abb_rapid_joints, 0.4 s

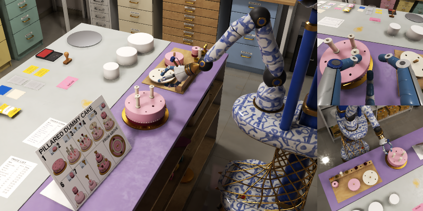R joints -27 16 2 127 43 -25 85, 576 204 178, 83 14 -54, -8 -93 -35, 46, tips 0 -31 147, 27 15 147, -27 15 147. Torso joints 498. Base. Camera -163 1659 1245, 37 -71 -60, -88 -47 0
MoveAbsJ [-26.7,16.0,2.4,127.0,43.3,-24.9,84.5], vmax, fine, tool0;
g_MoveTo 45.8;
Set_thumb [0.0,-30.9,146.8];
Set_index [27.1,15.4,147.2];
Set_middle [-26.7,15.1,146.8];
Set_torso [497.8];
Set_base [0.0,0.0,0.0];

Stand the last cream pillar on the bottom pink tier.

MoveAbsJ [-14.5,11.9,2.4,134.4,28.0,-24.7,96.8], vmax, fine, tool0;
g_MoveTo 46.1;
Set_thumb [0.0,-31.4,146.7];
Set_index [27.2,15.4,147.1];
Set_middle [-26.9,15.1,146.7];
Set_base [0.0,0.2,0.0];
